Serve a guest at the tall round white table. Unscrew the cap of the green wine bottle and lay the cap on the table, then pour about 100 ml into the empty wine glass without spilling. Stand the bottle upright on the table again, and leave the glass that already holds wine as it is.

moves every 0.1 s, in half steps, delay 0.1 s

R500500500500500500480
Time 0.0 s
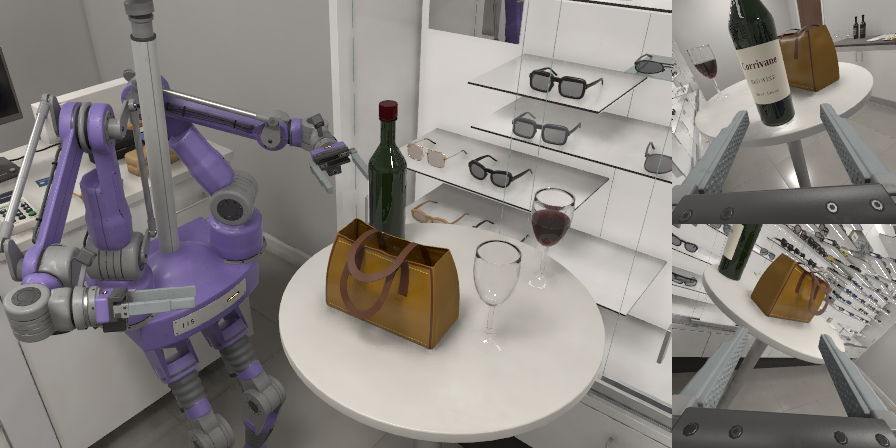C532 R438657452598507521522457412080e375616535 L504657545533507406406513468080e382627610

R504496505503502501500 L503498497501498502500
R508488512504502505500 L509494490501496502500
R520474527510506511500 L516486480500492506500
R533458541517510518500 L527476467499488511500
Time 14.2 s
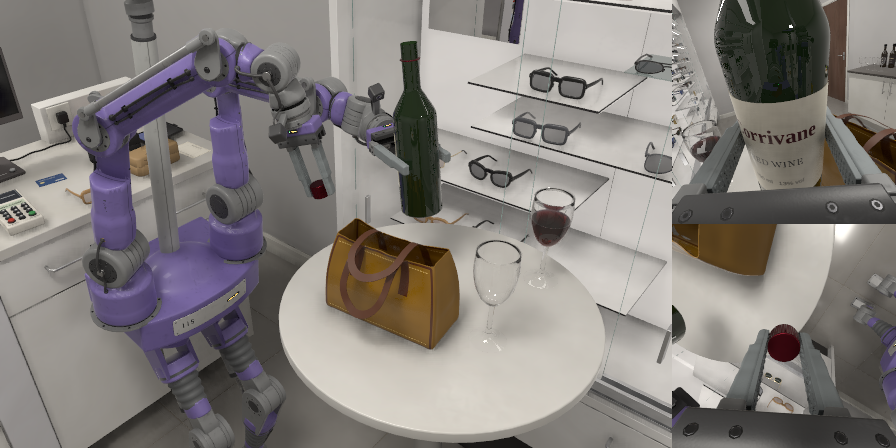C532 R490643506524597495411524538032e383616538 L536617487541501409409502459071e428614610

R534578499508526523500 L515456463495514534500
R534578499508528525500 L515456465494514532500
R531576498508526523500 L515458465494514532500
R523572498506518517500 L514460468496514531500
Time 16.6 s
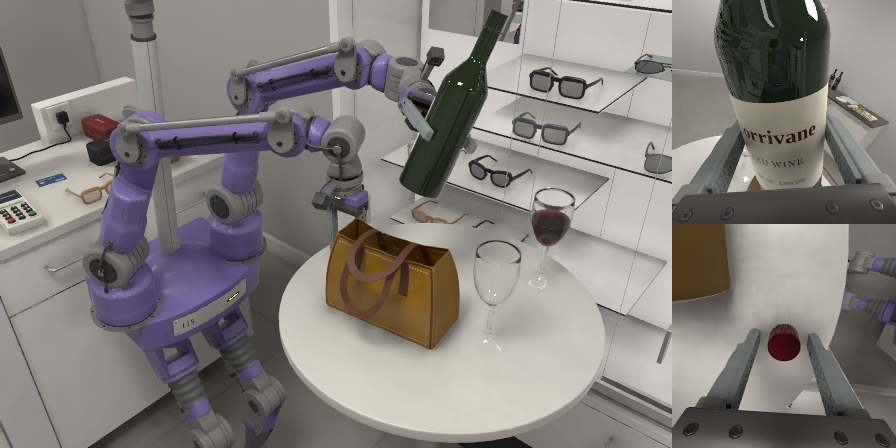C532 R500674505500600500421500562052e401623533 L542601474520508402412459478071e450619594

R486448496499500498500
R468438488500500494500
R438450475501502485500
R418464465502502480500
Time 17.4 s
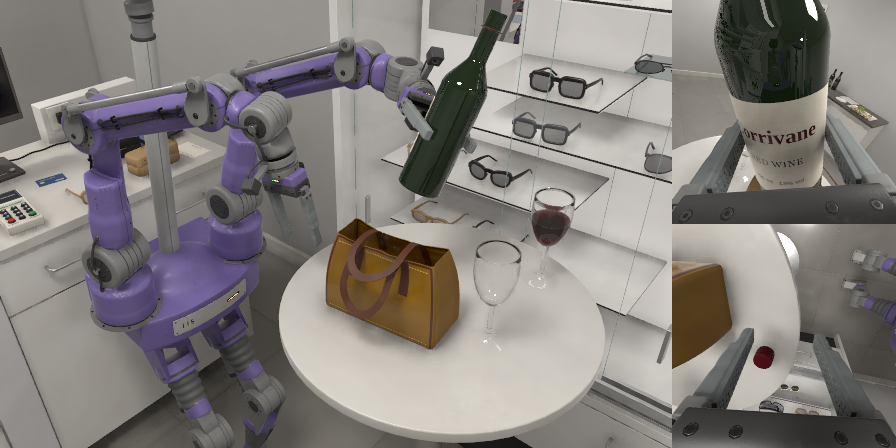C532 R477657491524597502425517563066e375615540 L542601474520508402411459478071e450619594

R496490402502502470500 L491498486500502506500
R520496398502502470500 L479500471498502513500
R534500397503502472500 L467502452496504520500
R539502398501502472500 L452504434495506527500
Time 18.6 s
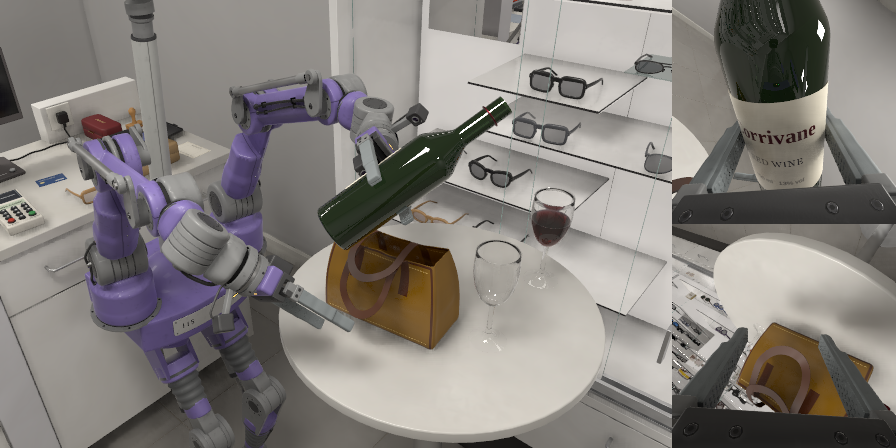C532 R496657428576565504451553569080e392625514 L515606434505505400448415493071e454626578

R534498410502502474500 L465522466494504532500
R529500424501502478500 L478528484495502529500
R518498449501502485500 L484528497497500527500
R510498473501502489500 L488524502498500524500
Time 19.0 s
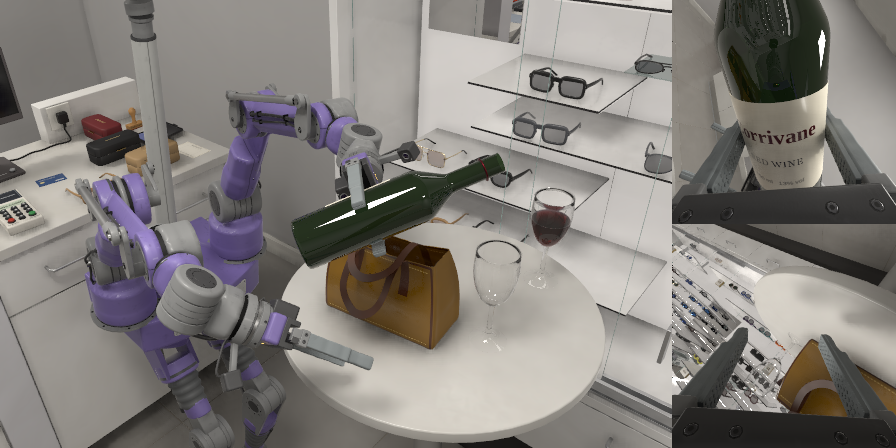C532 R503657409586550504462560570080e399640495 L507613426502501400472404498071e452627576

R503498490 L491516503498500518500
L494510502499500511500
hold
hold
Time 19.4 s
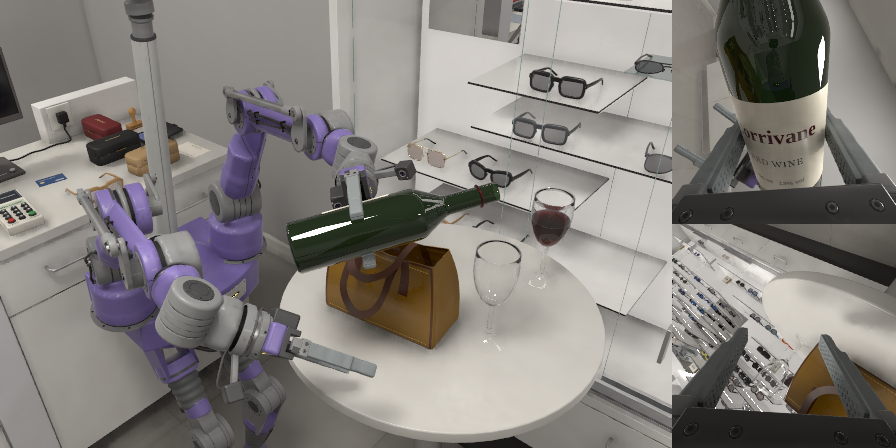C532 R504656407588548504464561570080e399641494 L506616427502500400481402499071e451626577

hold
hold
hold
L499496503
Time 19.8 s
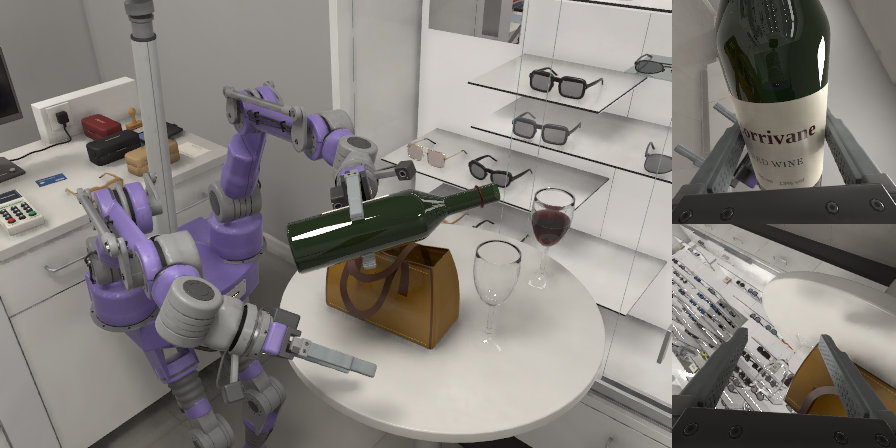C532 R504656408588548504464561570080e399640494 L506616427502500400481402499071e451626577

R499498503
hold
hold
hold
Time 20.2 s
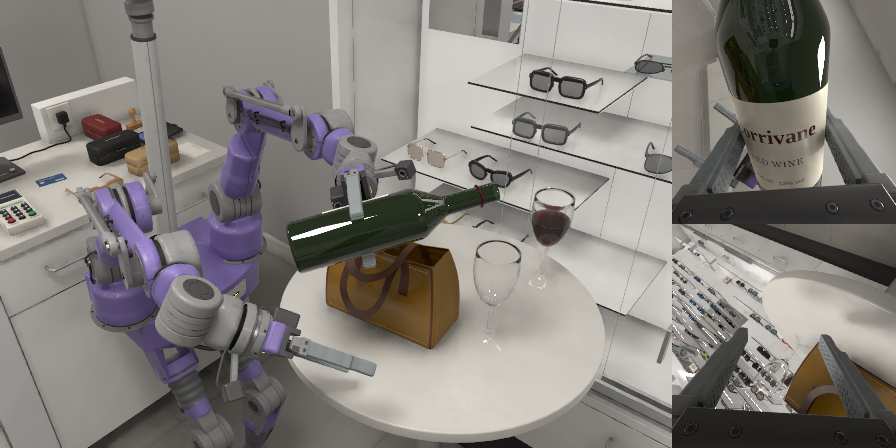C532 R504656408588548504464561570080e399640495 L506615427502500400481402499071e451626577

L498502501498500505500
L498508501497500510500
L498510501498500511500
L498510501499500511500
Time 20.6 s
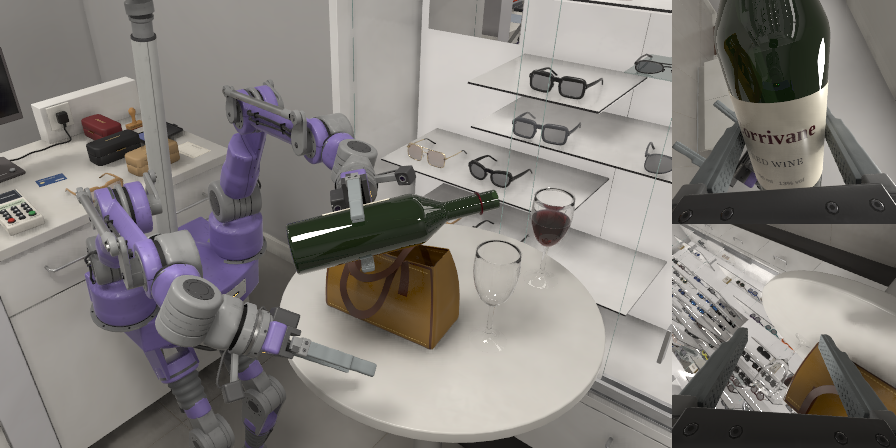C532 R504656408588548504464561570080e399640495 L506617427502499400485401501071e451625577

L498510501499500511500
L498508501499500509500
L499502503498500507500
L499498503500500506500
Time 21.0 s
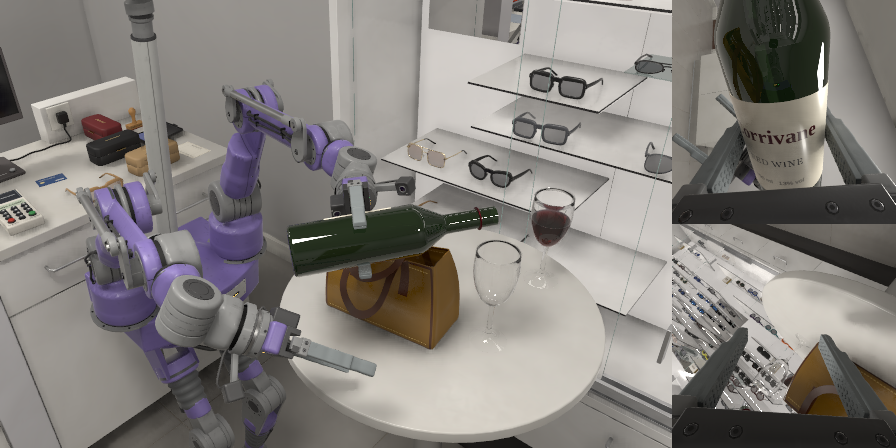C532 R504656408588548504464561570080e399640495 L506620427503498400493400502071e451625578

hold
L500494500499500503500
hold
hold
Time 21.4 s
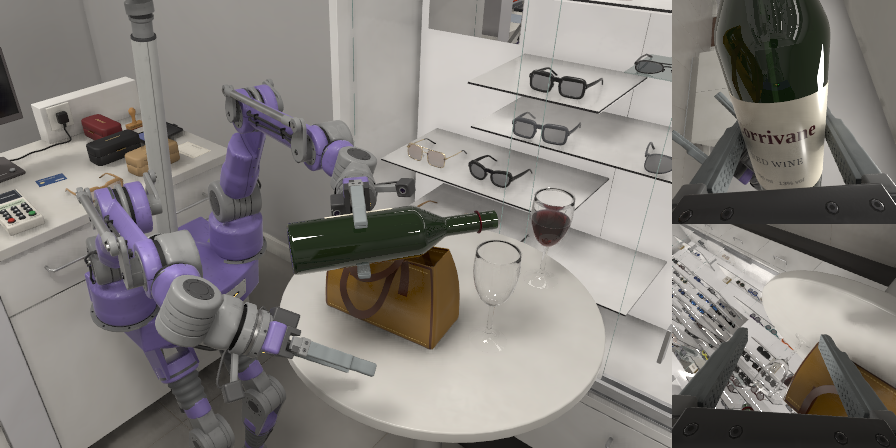C532 R504656408588548504464561570080e399640495 L506619427503497400496400502071e451625578

hold
hold
hold
hold
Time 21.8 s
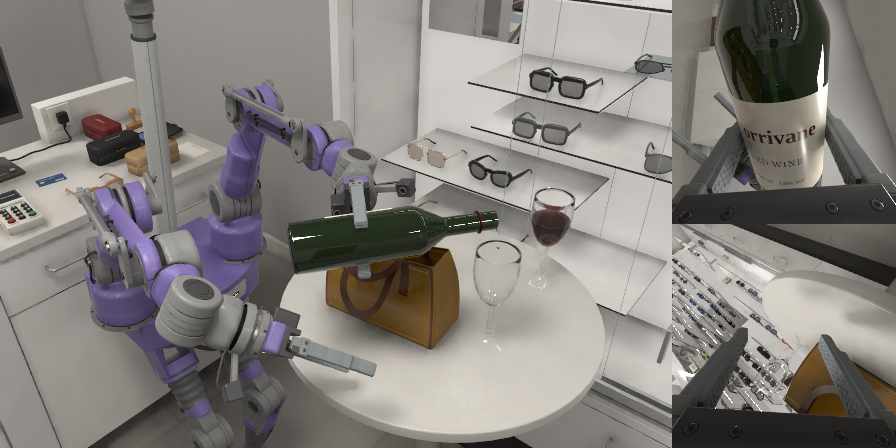C532 R504656408588548504464561570080e399640495 L506619427503497400496400502071e451625578

hold
hold
hold
L499490503501500504500
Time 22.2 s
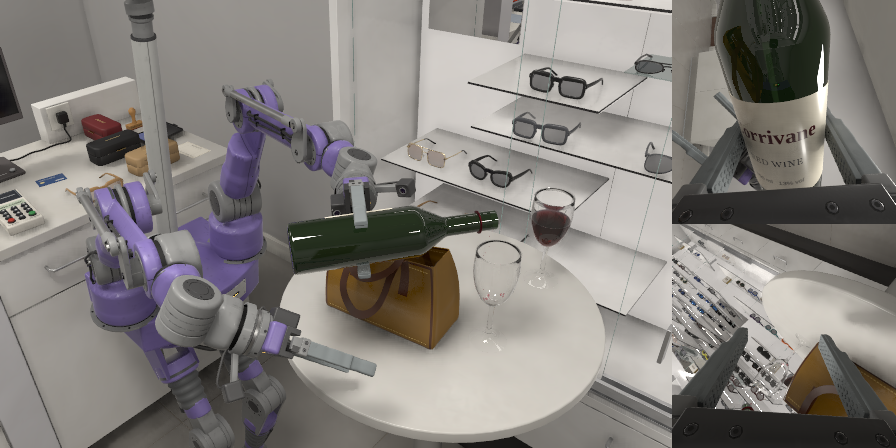C532 R504656408588548504464561570080e399640495 L506619427503497400496400502071e451625578

L499484503500500506500
hold
hold
hold
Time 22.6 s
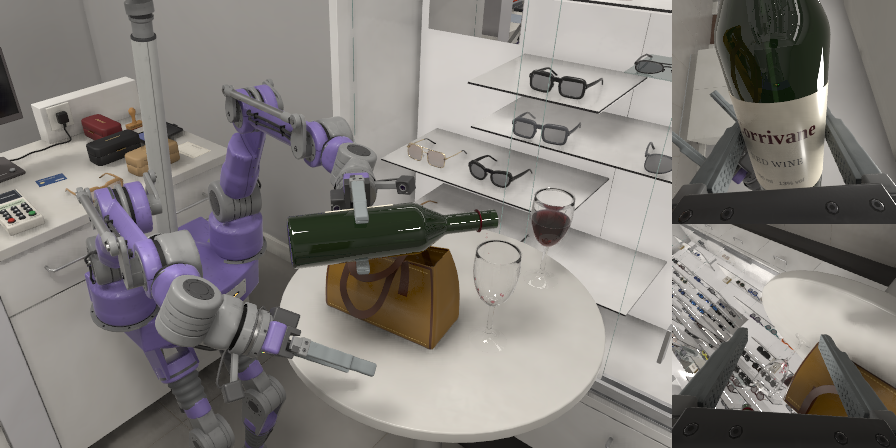C532 R504656408588548504464561570080e399640495 L506618427503498400499400502071e451625578

hold
hold
hold
hold
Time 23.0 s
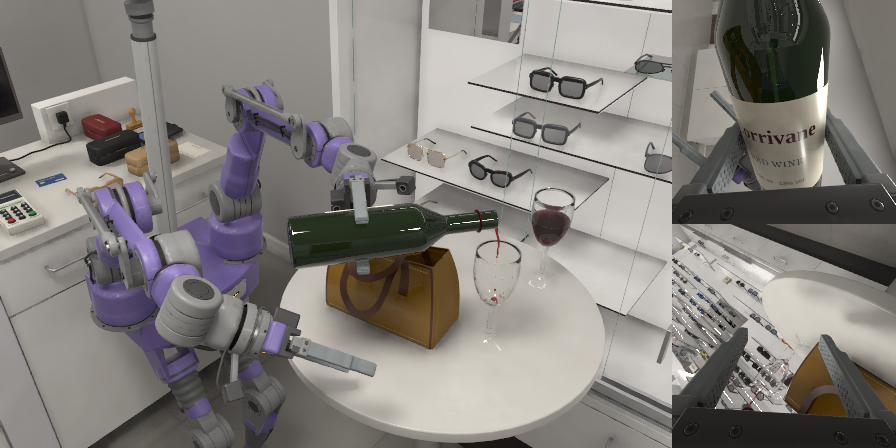C532 R504656408588548504464561570080e399640495 L506618427503497400499400502071e451625578

hold
hold
L500490500499500504500
L500484500498500507500
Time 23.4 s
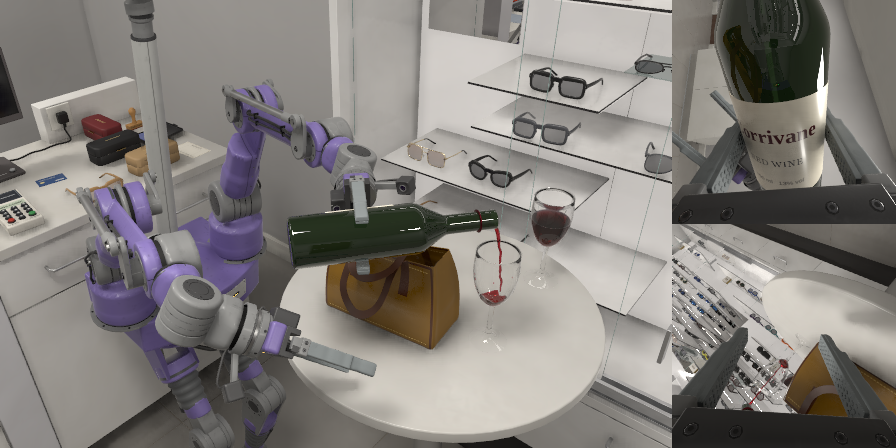C532 R504656408588548504464561570080e399640495 L506617427503497400501400503071e451625578

L501488502499500504500
hold
hold
L498496501
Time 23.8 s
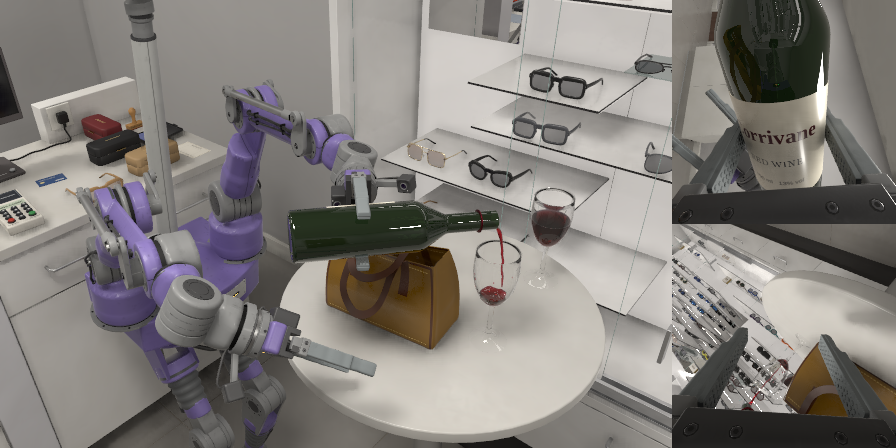C532 R504656408588548504464561570080e399640495 L506616427503497400503400503071e451625577

hold
hold
hold
hold
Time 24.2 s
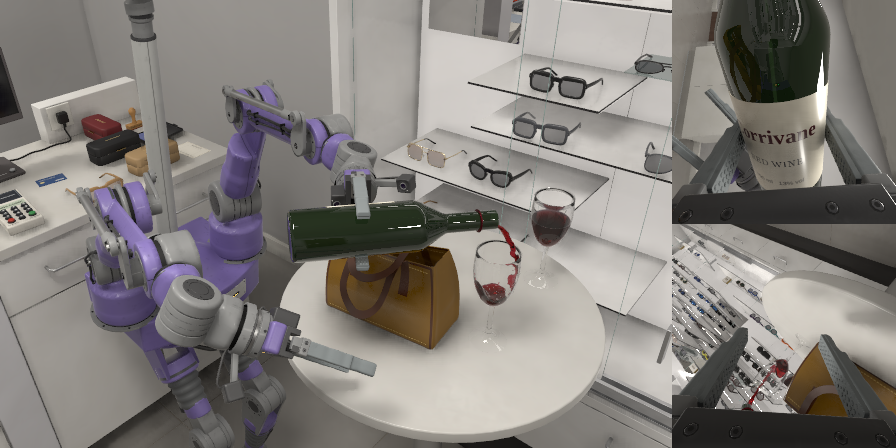C532 R504656408588548504464561570080e399640495 L506616427503497400503400503071e451625577

hold
hold
hold
hold
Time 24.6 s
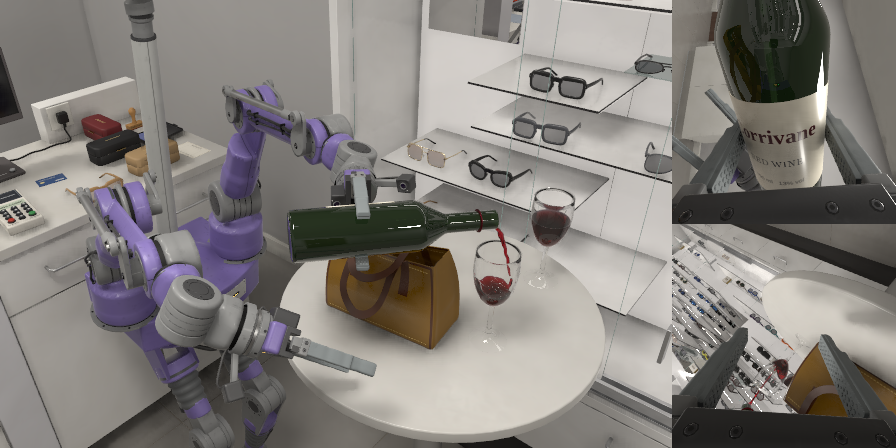C532 R504656408588548504464561570080e399640495 L506616427503497400503400503071e451625577

hold
hold
hold
hold
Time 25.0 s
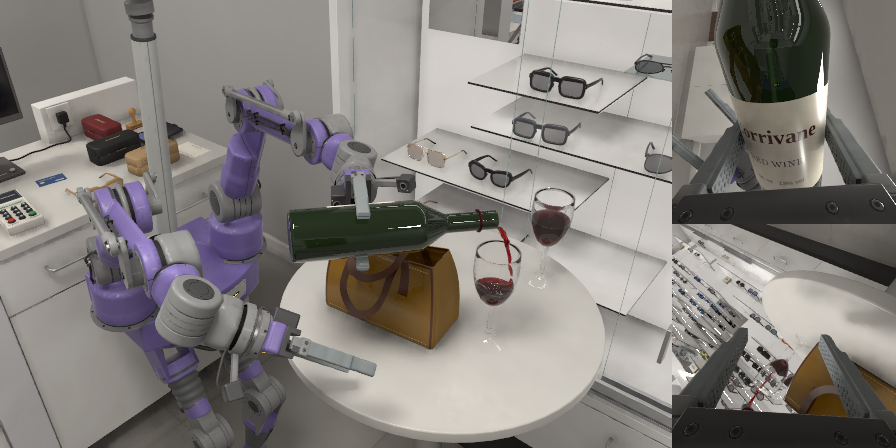C532 R504656408588548504464561570080e399640495 L506616427503497400503400503071e451625577

hold
hold
hold
hold
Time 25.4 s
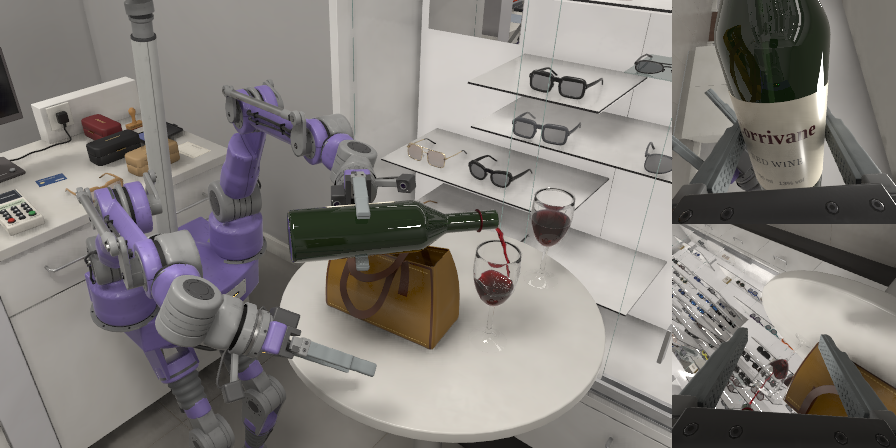C532 R504656408588548504464561570080e399640495 L506616427503497400503400503071e451625577

hold
hold
hold
L498500501499500498500
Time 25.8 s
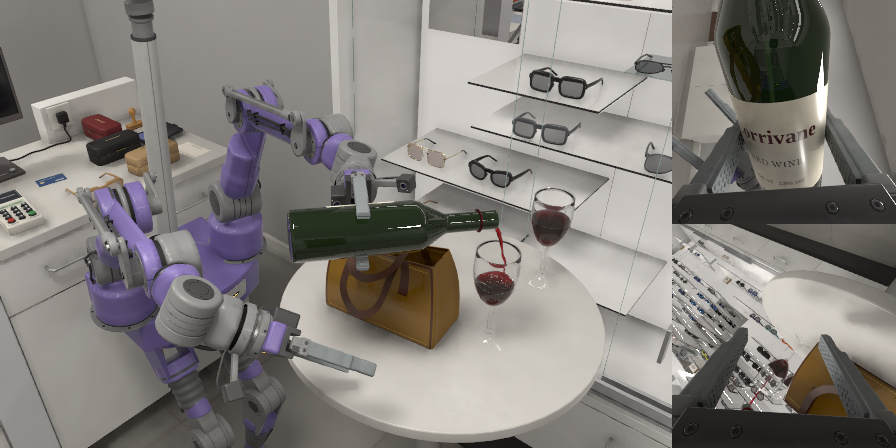C532 R504656408588548504464561570080e399640495 L506616427503497400503400503071e451625577

L497510499501500491500
L496520499503500484500
L498510501503500484500
L501494502503500484500
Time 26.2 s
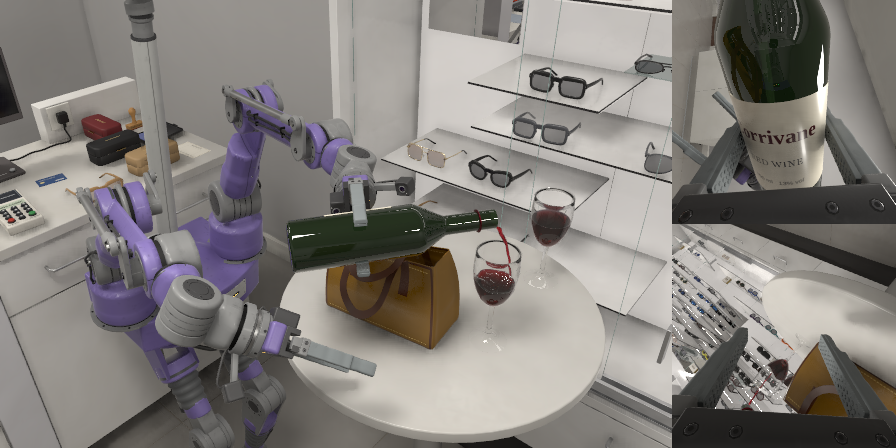C532 R504656408588548504464561570080e399640495 L506619426503498400494400502071e451625578

L503478503503500478500
L505468502504500469500
L510460503505500466500
L513456506505500466500
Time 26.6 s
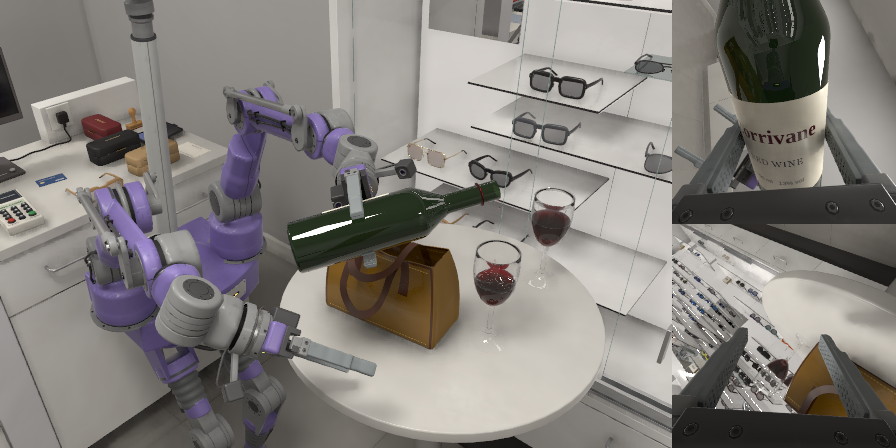C532 R504656408588548504464561570080e399640495 L507613427503502400473404498071e452626576

L517458519503500465500
L522464539503500465500
L525476567504500469500
L529486591503500473500
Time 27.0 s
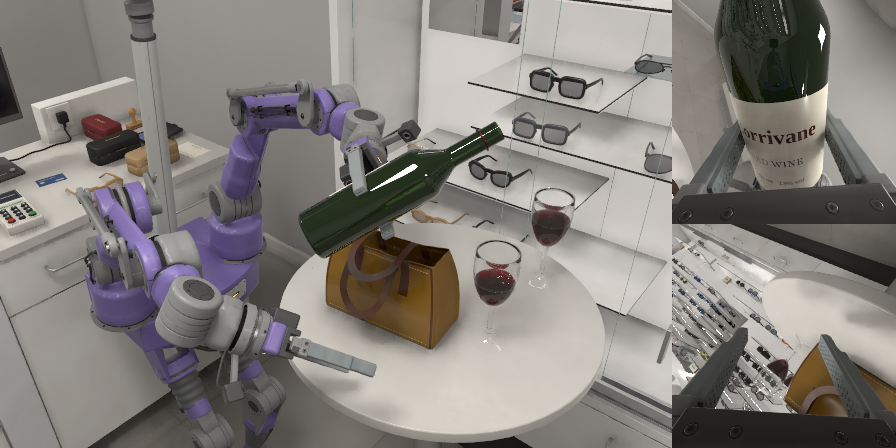C532 R504656408588548504464561570080e399640495 L511607433503504400452412495071e453626577

L531490601504500475500
L533492601504500475500
L533492601504500475500
L533494601504498475500
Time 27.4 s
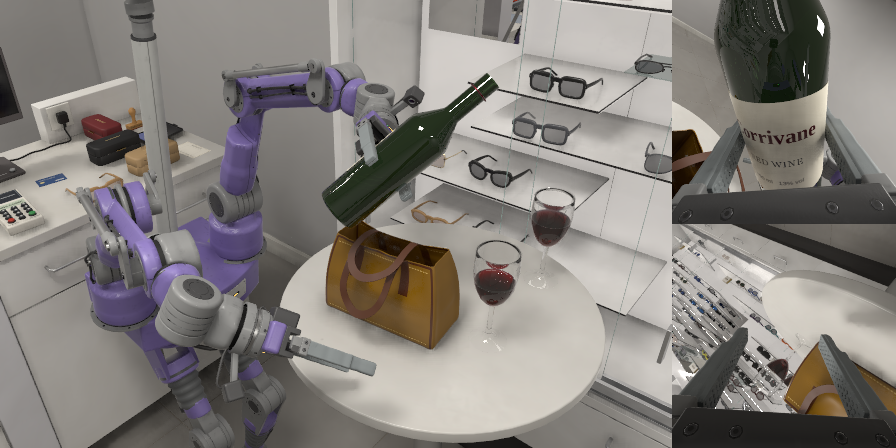C532 R504656408588548504464561570080e399640495 L518605454504507400436424492071e448620589

L531494601504498475500
L531498601504500475500
L528512598505500471500
L521528592504500469500
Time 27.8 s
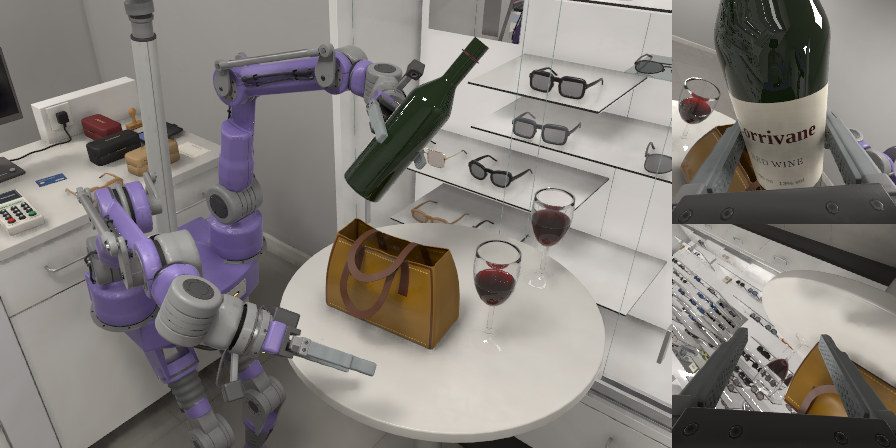C532 R504656408588548504464561570080e399640495 L525606479506510401420441489071e439616601

L513546580505498466500
L506562568505498465500
L497578554505500465500
L493586547505500466500
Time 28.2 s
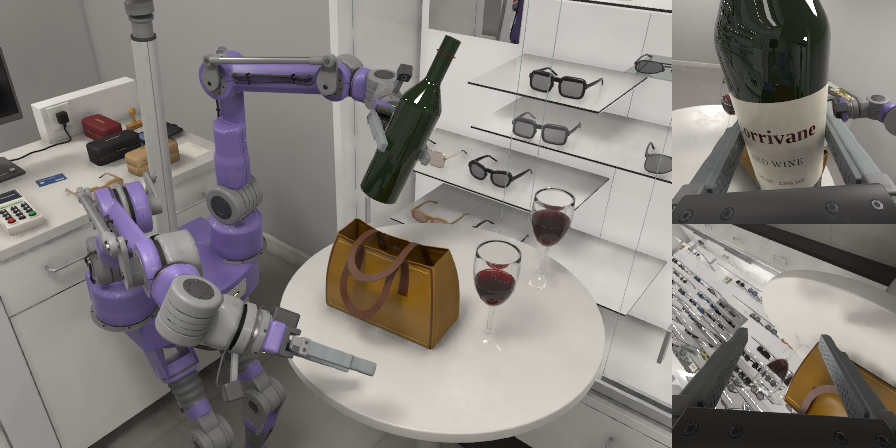C532 R504656408588548504464561570080e399640495 L526619494510511401407465487071e430614607

L492590543507500466500
L491590541507498466500
L493588541505498466500
L492582537505500471500
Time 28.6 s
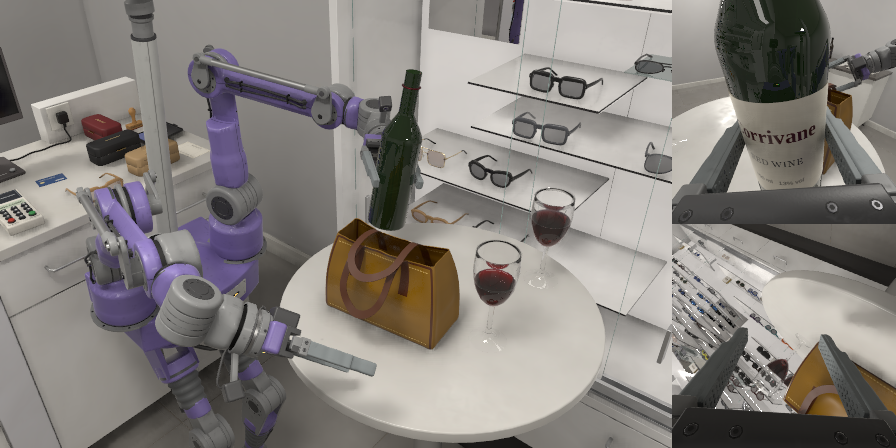C532 R504656408588548504464561570080e399640495 L524639503514511402402491485071e424614610

L496564525504500482500
L497544510503500490500
L499530503
L498520501
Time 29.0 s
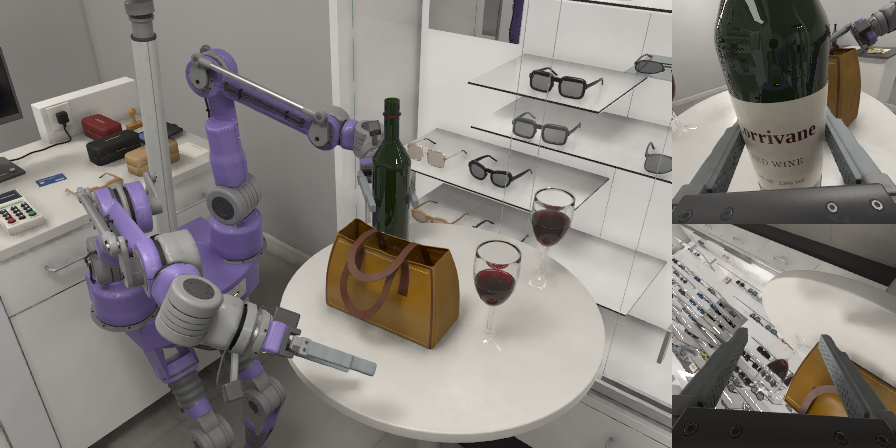C532 R504656408588548504464561570080e399640495 L524650506515512402401500485071e424614610

L498510501
hold
hold
R500500500
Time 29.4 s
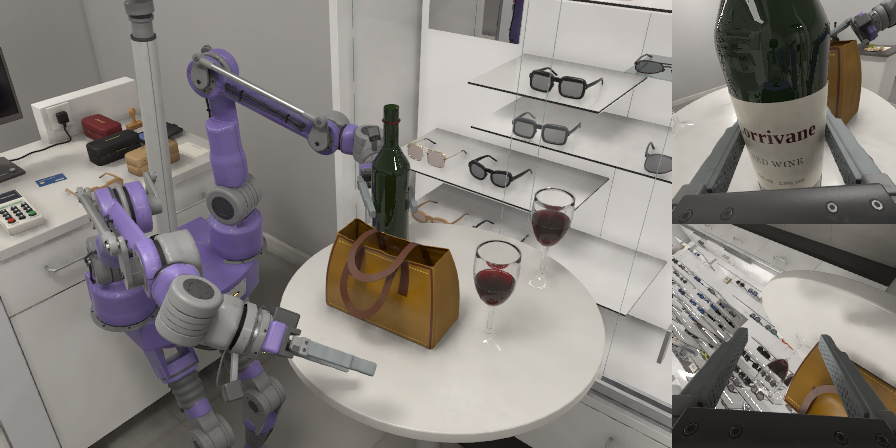C532 R504656408588548504464561570080e399640495 L524652506515512402401500485071e425614610

hold
hold
hold
hold
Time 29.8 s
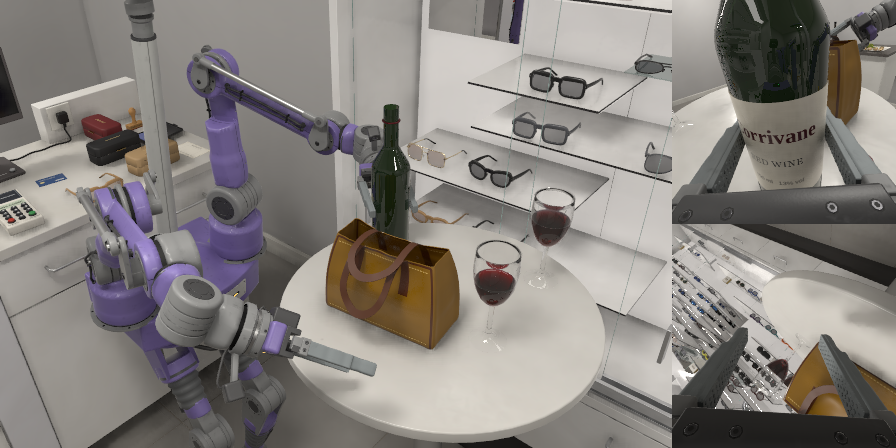C532 R504656408588548504464561570080e399640495 L524652506515512402401500485071e424614610

hold
L500486500
L499472498501500502500
L501448491499500509500
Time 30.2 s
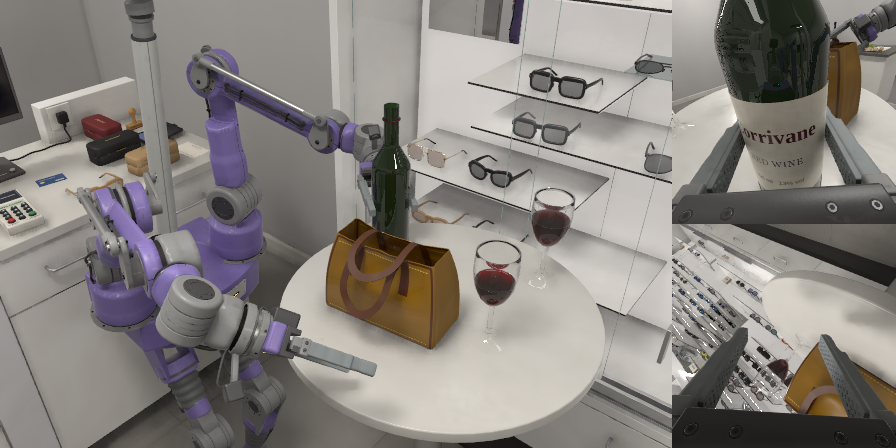C532 R504656408588548504464561570080e399640495 L524650506515512402401500485071e424614610

L504428480496500518500
L506416468494500525500
L508410461494500532500
L507406459495500534500
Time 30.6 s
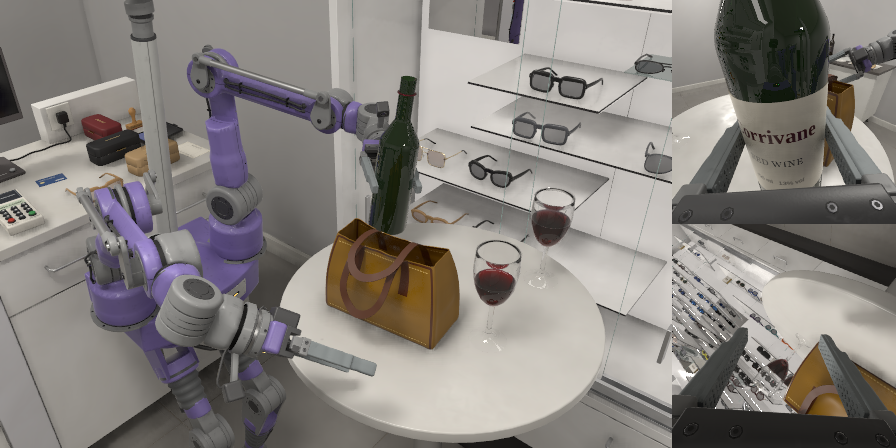C532 R504656408588548504464561570080e399640495 L525635501513512402402485485071e425614610

L507408459495502534500
L506412458493502534500
L502416451493500534500
L496426440495500534500
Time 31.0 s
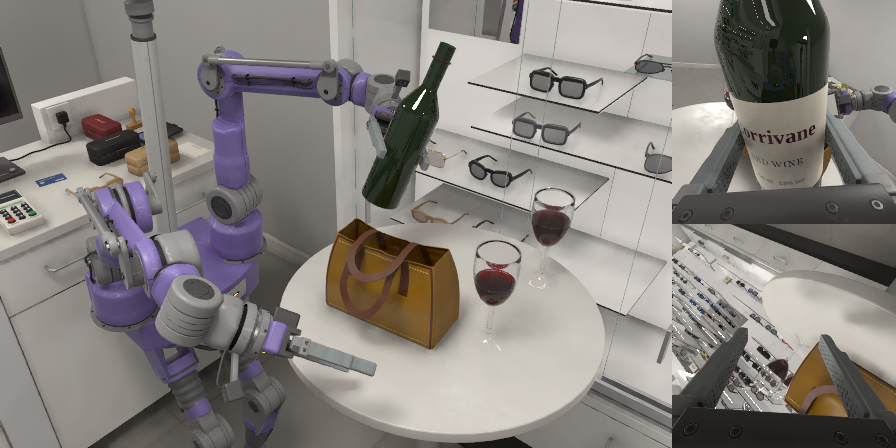C532 R504656408588548504464561570080e399640495 L526616491508511401410459488071e431614607

L488440428495500534500
L481460415495500534500
L474478405494500532500
L470492402495500527500
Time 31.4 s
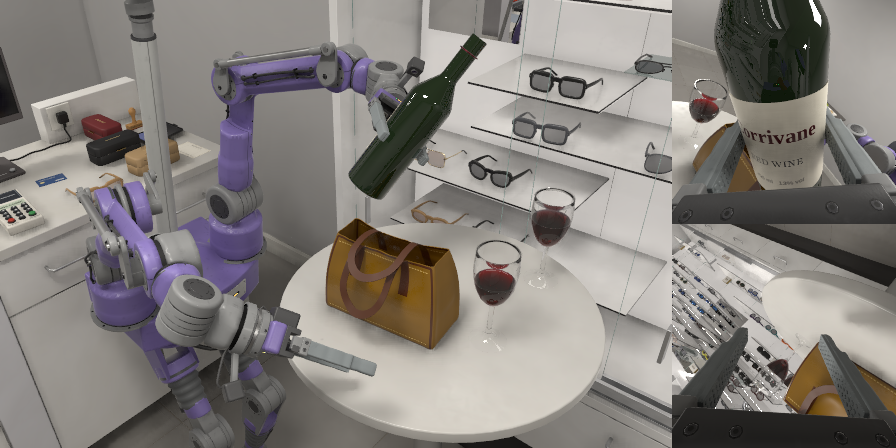C532 R504656408588548504464561570080e399640495 L523605472506509401425435490071e442617599

L467500404496500525500
L467504404496500525500
L466506402496500525500
L466506402496500525500
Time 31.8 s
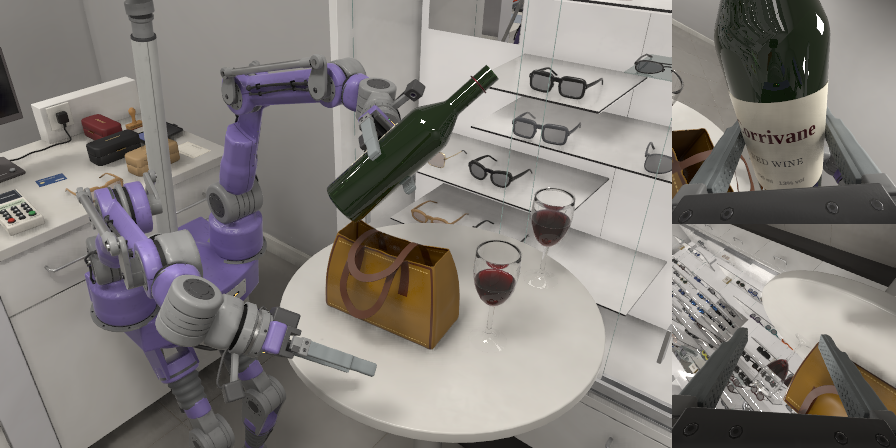C532 R504656408588548504464561570080e399640495 L517605453504507400437423492071e447619592

L467506404496500525500
L466508408495500527500
L467512418495500529500
L475520447495502527500
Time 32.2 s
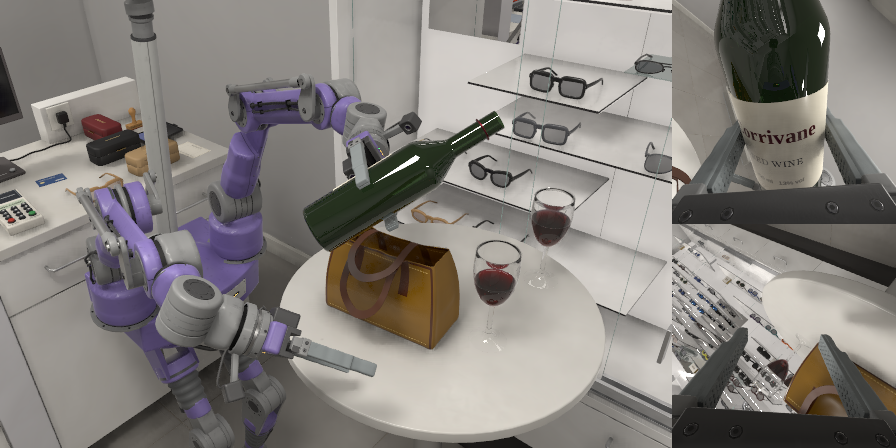C532 R504656408588548504464561570080e399640495 L510607430503504400457410495071e453627576

L481526477495502527500
L485530494497500527500
L487528500498500524500
L491520499498500518500
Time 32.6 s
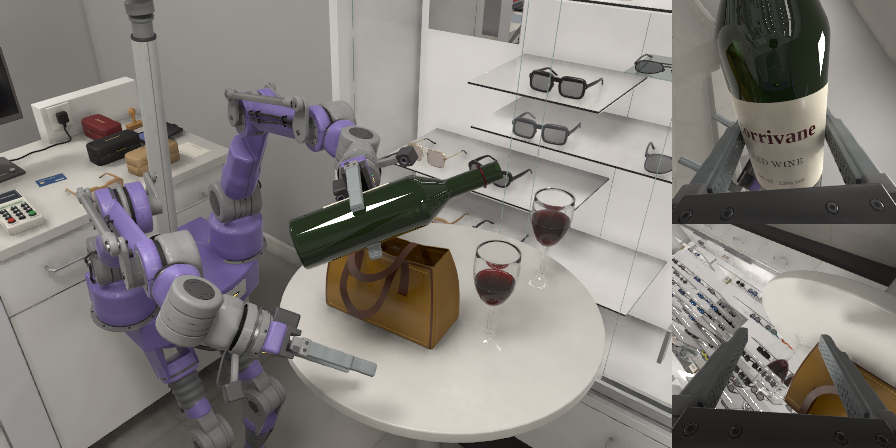C532 R504656408588548504464561570080e399640495 L507613427502500400475403499071e452626576

L496512499499500511500
L498506501500500506500
L499500503
hold
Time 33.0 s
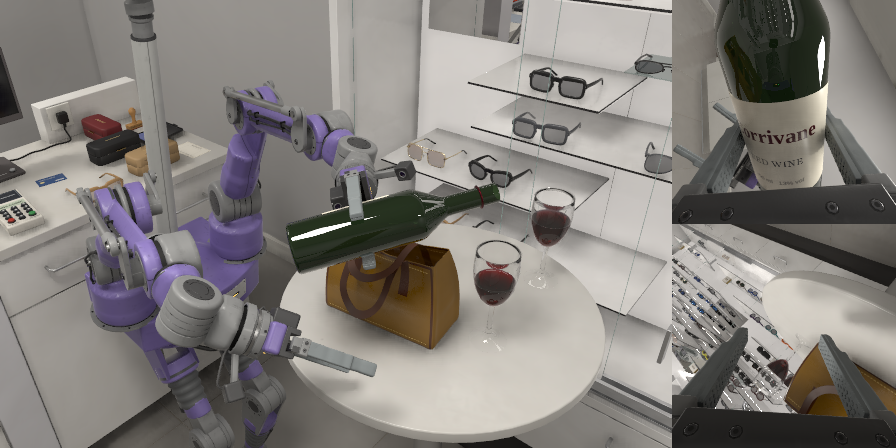C532 R504656408588548504464561570080e399640495 L506616427502500400481402500071e451626577

hold
L498506501498500507500
L498514501498500513500
L498518501497500516500
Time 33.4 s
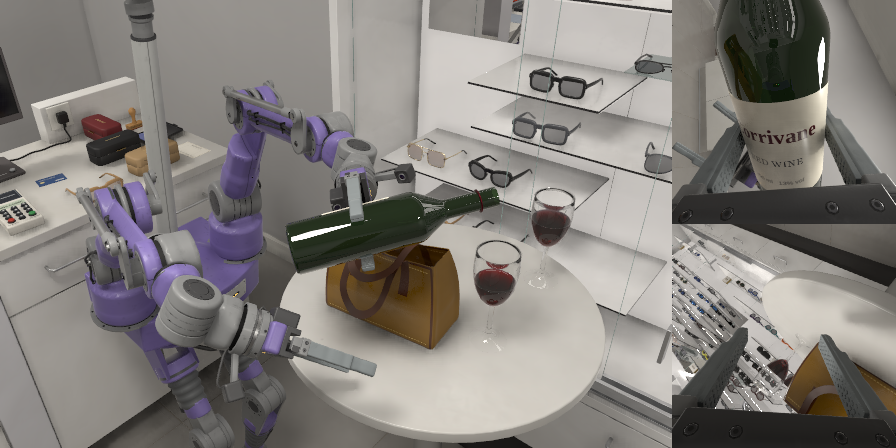C532 R504656408588548504464561570080e399640495 L506617427502499400485401500071e451626577

L498514501497500516500
L498502501499500515500
L498488501498500513500
L500482500499500511500
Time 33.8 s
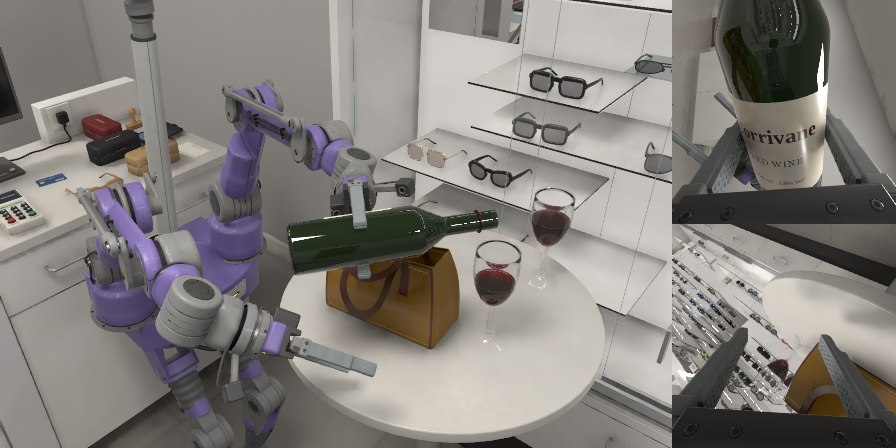C532 R504656408588548504464561570080e399640495 L506619426503498400497400502071e451625578

L501484502499500509500
L501486502
L501488502499500503500
hold
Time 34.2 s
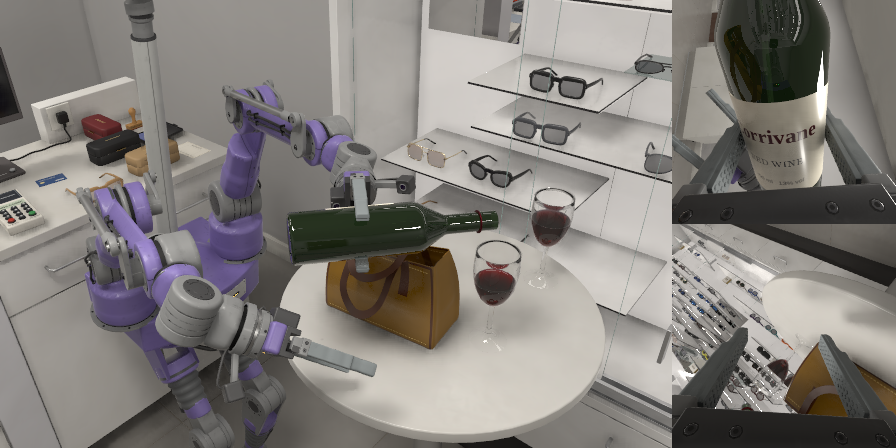C532 R504656408588548504464561570080e399640495 L506616426503497400502400503071e451625577

hold
L498498501500500500500
hold
hold
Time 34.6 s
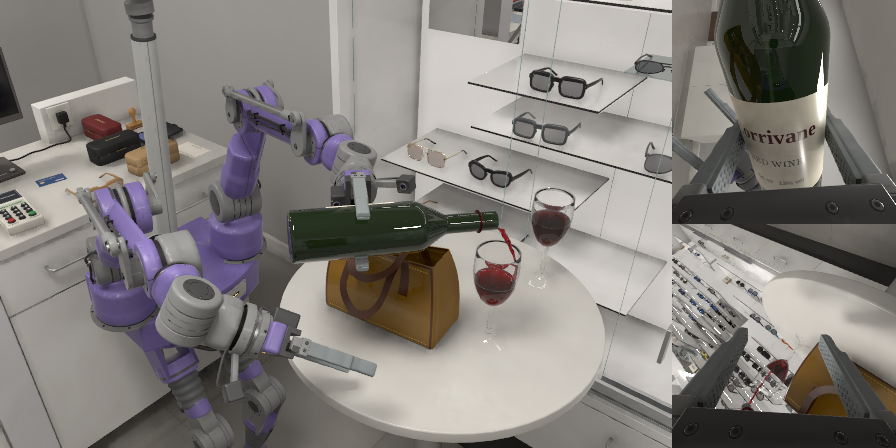C532 R504656408588548504464561570080e399640495 L506616426503497400503400503071e451625577

hold
hold
hold
hold
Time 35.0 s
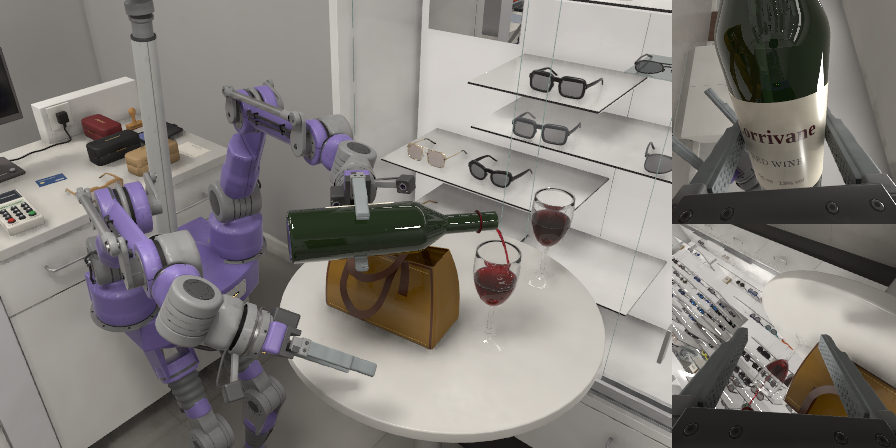C532 R504656408588548504464561570080e399640495 L506616426503497400503400503071e451625577

hold
hold
hold
hold
